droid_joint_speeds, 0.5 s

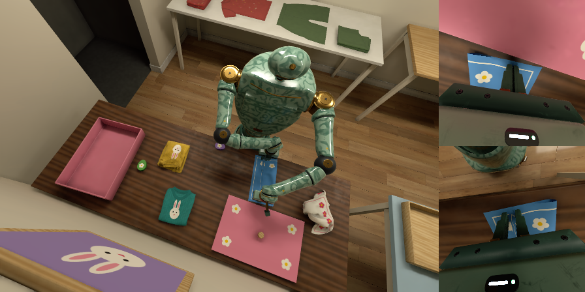R joints 79 -5 -102 100 100 -102 -45, 296 96 15, 0 0 -100, -10 99 0, 16. L joints 88 21 -101 71 111 -87 83, 561 127 15, -1 0 -100, 10 -100 0, 2. Torso joints 296. Base. Camera 821 -85 1124, -41 -10 -90, -32 95 5

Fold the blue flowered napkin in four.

[0.01, -0.01, 0.00, -0.01, 0.01, -0.01, 0.01, 0.92, 0.00, 0.00, 0.00, 0.00, 0.00, 0.00, 0.00, 1.00, 0.000, 0.000, 0.000, 0.000]
